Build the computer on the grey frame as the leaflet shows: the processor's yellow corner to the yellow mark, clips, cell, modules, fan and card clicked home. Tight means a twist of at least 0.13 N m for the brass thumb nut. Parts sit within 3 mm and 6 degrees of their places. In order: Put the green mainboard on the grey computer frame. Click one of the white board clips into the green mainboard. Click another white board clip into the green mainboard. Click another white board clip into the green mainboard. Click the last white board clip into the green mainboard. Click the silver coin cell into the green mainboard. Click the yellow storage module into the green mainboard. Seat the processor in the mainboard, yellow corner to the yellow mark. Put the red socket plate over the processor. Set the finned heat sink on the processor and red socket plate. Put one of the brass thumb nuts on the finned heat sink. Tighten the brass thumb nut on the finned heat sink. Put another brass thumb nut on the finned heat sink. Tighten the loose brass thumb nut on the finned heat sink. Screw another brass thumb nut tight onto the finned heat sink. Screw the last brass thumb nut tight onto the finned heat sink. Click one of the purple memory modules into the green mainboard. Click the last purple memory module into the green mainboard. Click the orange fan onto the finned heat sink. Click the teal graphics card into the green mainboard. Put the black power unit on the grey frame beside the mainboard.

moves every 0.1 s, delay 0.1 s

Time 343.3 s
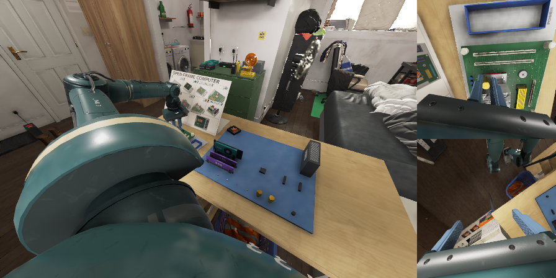C540 R603551208501600502447499585110e602524138 L463610396499600501416499446017e425534334 E557540

L500500500500502500500
hold
L500500500500502500500
hold
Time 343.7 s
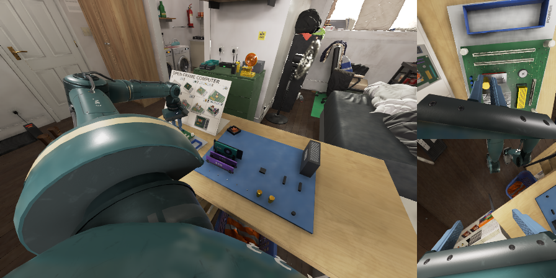C540 R603551208501600502447499585110e602524138 L463610396498600501415499447017e425533334 E557540

hold
hold
L500500500499501500510
L500500500499500500506
L500500500500500500500
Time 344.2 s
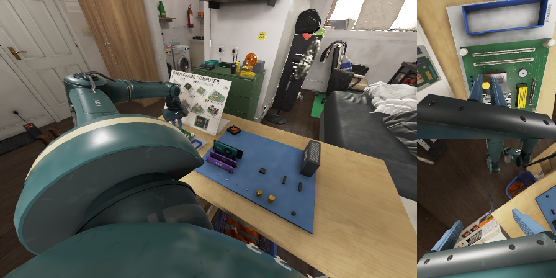C540 R603551208501600502447499585110e602524138 L463610396498600500415499448023e426534334 E557540

hold
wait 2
L500498500
L500494499
L502480498
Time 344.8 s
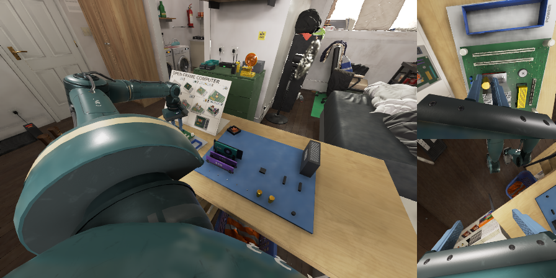C540 R603551208501600502447499585110e602524138 L463609396498600501415499448023e425533334 E557540

L505468494500500500506e493501494
L518477481
L532493467
L539503461
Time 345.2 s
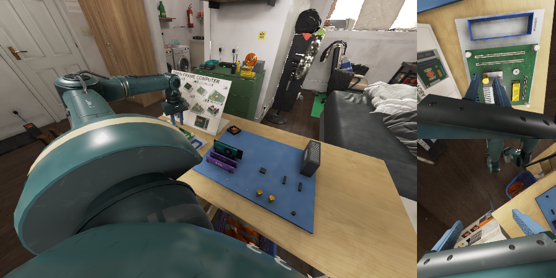C540 R603551208501600502447499585110e602524138 L468599390499600501415499448029e423533331 E557540

L540504460
L540504460
L540504460499501500500
L540504460
